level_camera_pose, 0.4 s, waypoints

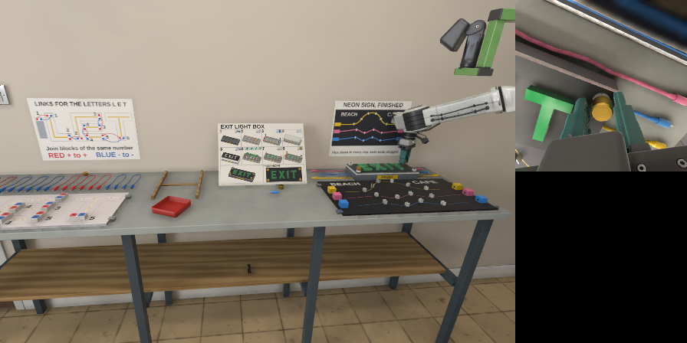R 797 470 1425, 0 100 0, 77 0 64, 31. Base. Camera 537, 1 36 93, 100 -2 0
R699617606500600500577500564031 B500500500

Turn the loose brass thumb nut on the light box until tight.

R699618606500600500498500600031 B500499500
